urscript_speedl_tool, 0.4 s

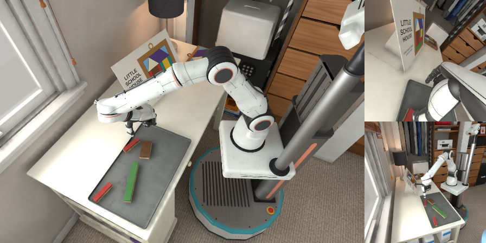R -170 898 665, 1 100 1, 64 -2 77, 65, tips 21 7 177, 21 125 178, 9 62 105, -14 57 94, -30 56 85. Base. Camera 1760, 2 79 61, 100 -3 0

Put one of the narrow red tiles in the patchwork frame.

speedl(in_tool([-0.018, -0.168, 0.041, 0.01, -0.01, 0.05]), a=5)
rq_move(134)
set_thumb([0.000, 0.000, 0.000])
set_index([0.000, 0.000, 0.000])
set_middle([0.000, 0.000, 0.000])
set_ring([0.000, 0.000, 0.000])
set_little([0.000, 0.000, 0.000])
set_base([0.000, 0.000, 0.000])
